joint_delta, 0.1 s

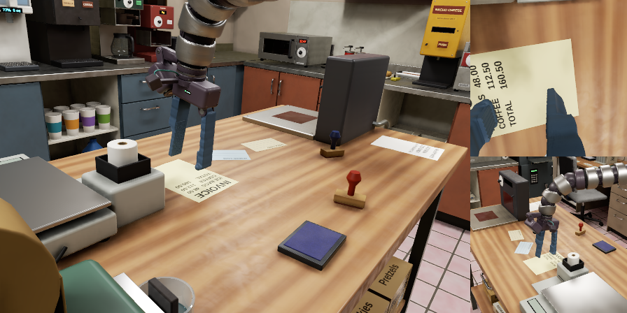R joints 6 33 18 0 11 25 60, 689 -381 56, 19 -4 -98, 95 -22 20, 72. Torso joints 375. Camera 267 313 361, 34 -87 -36, -92 -39 7

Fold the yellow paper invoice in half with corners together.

R526491482512482488518500 T495
